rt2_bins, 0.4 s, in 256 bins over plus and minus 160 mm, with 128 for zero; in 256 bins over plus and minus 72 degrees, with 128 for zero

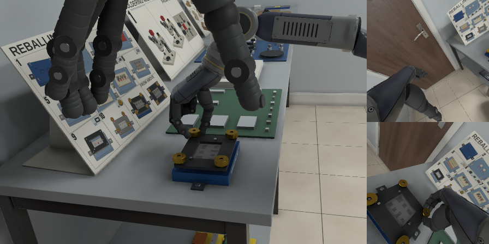R 486 -155 49, -1 0 -100, 95 32 -1, 15, tips 11 30 124, 23 60 124, 5 60 125, -10 40 64, -21 39 58. L 362 289 303, 0 0 -100, -100 0 0, 96, tips 15 12 123, 21 -106 124, 4 -106 125, -13 -107 122, -28 -104 102. Base. Camera 272 521 390, 30 -86 -41, -95 -29 -9

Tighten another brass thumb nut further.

0 127 126 128 127 127 69 255 129 131 125 127 124 125 128 126 126 128 128 127 128 128 126 128 127 128 128 128 128 0 128 128 128 128 128 128 128 128 128 128 128 128 128 128 128 128 128 128
